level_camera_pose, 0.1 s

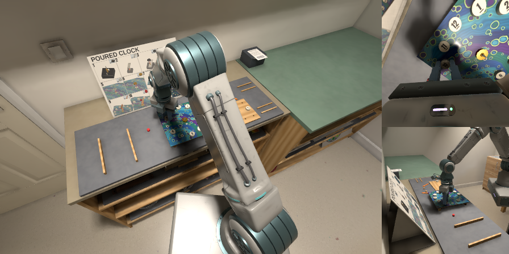R -115 636 531, 0 100 1, 94 0 -35, 22. Base. Camera 696, 0 80 59, 100 0 0
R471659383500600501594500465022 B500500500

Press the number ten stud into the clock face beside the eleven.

R471659383500600500594500465016
